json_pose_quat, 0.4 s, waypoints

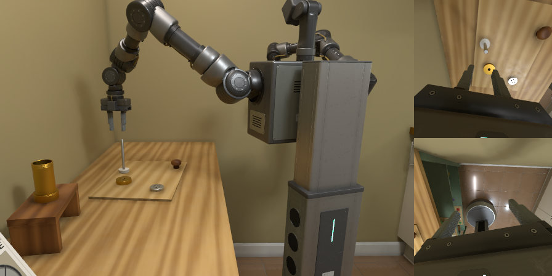R 607 -181 1081, 0 0 -100, 0 -100 0, 110. L 364 651 1034, 0 0 -100, -43 -90 0, 40. Base. Camera -897 639 1283, 93 -28 -23, -28 -96 0
{"right": {"position": [0.607, -0.181, 1.081], "rotation": [0.000, 1.000, 0.000, 0.000], "gripper": 0.110}, "left": {"position": [0.364, 0.651, 1.034], "rotation": [0.001, -0.975, 0.220, 0.001], "gripper": 0.040}, "base": [0.000, 0.000, 0.000]}

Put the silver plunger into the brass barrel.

{"right": {"position": [0.607, -0.181, 1.082]}, "left": {"position": [0.393, 0.637, 1.010], "rotation": [0.001, -0.975, 0.221, -0.001]}, "base": [0.000, 0.000, -0.001]}
